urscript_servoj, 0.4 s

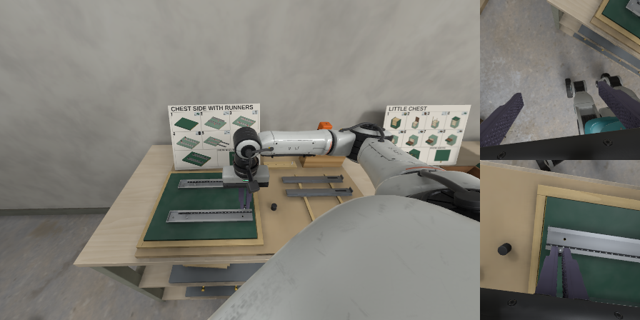R joints 57 61 -66 122 -106 94 -85, 372 -263 878, 0 0 -100, 61 79 0, 8. L joints 120 58 -84 119 -59 109 -112, 330 240 1146, 0 0 -100, 0 -100 0, 128. Torso joints 382. Base. Head -39 41. Camera 136 -52 1359, 59 -47 -66, -63 -78 0
servoj([0.9987, 1.0680, -1.1517, 2.1315, -1.8446, 1.6367, -1.4883]) # right
rq_move(239) # right
servoj([2.0940, 1.0093, -1.4612, 2.0830, -1.0349, 1.8950, -1.9607]) # left
rq_move(0) # left
set_torso([0.382])
set_base([0.000, 0.000, 0.0000])
set_head([-0.6764, 0.7197])

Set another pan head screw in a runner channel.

servoj([0.9797, 1.0405, -1.1683, 2.1271, -1.8755, 1.6212, -1.4674]) # right
rq_move(255) # right
servoj([2.0937, 1.0105, -1.4611, 2.0835, -1.0348, 1.8944, -1.9614]) # left
set_base([0.000, 0.000, 0.0005])
